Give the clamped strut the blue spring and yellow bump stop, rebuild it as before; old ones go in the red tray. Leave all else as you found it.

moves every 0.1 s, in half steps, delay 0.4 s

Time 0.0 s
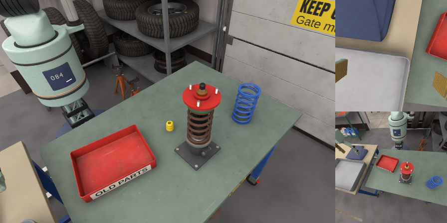C545 R394589278500600500576500566176e368433368

hold
R506496505
R513488512
R527470525
R544454539
R558442553
R568442560
R569444564
R573446565
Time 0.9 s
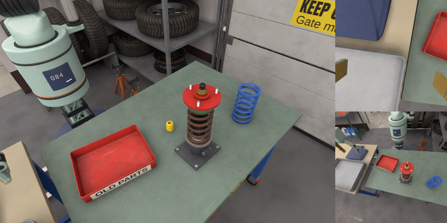C545 R400583283500600499576500565176e371429374

R575452567
R579458569
R580464572
R580472572
R580478574
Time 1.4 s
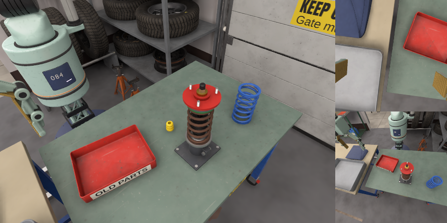C545 R419568300500600498576501565176e378418391

R582484574
R584490574
R584496574
R582498576
R582500576
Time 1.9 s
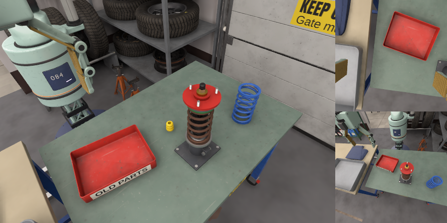C545 R441560320499600498576502565176e386413404

R584502576
R584502574
R584502574
R582500574
R575500567
